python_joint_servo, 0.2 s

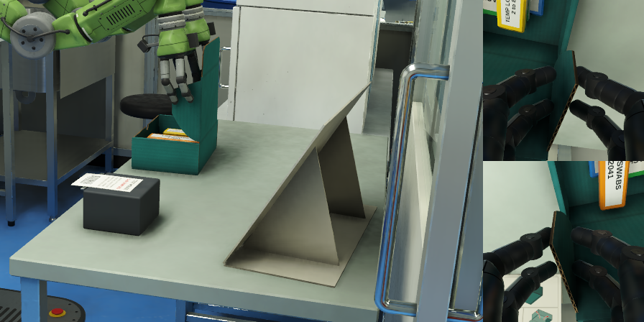R joints -12 2 48 73 120 141 52, 565 -118 980, 23 -4 -97, 13 99 -1, 12, tips 19 -14 146, 18 15 146, -18 15 147, -18 -15 146. L joints -14 2 43 80 114 147 55, 551 113 980, 23 6 -97, -24 97 0, 13, tips 19 14 146, 18 -14 146, -18 -17 147, -18 14 147. Torso joints 757. Base. Camera 1012 -1759 1342, -18 94 -29, 98 20 6
right.servo_j([-0.211, 0.033, 0.831, 1.269, 2.090, 2.460, 0.914])
right.gripper.move(0.012)
right.move_thumb(0.019, -0.014, 0.146)
right.move_index(0.018, 0.015, 0.146)
right.move_middle(-0.018, 0.015, 0.147)
right.move_ring(-0.018, -0.015, 0.146)
left.servo_j([-0.236, 0.043, 0.742, 1.389, 1.989, 2.561, 0.963])
left.gripper.move(0.013)
left.move_thumb(0.019, 0.014, 0.146)
left.move_index(0.018, -0.014, 0.146)
left.move_middle(-0.018, -0.017, 0.147)
left.move_ring(-0.018, 0.014, 0.147)
torso.move(0.757)
base.move(0.000, 0.000, 0.000)

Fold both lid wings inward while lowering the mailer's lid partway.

right.servo_j([-0.262, 0.008, 0.774, 1.369, 2.053, 2.407, 1.155])
right.gripper.move(0.010)
right.move_thumb(0.019, -0.011, 0.145)
right.move_middle(-0.018, 0.011, 0.145)
left.servo_j([-0.296, 0.034, 0.678, 1.476, 1.936, 2.512, 1.206])
left.gripper.move(0.010)
left.move_thumb(0.019, 0.011, 0.145)
left.move_index(0.018, -0.015, 0.146)
left.move_middle(-0.018, -0.010, 0.145)
left.move_ring(-0.018, 0.014, 0.146)
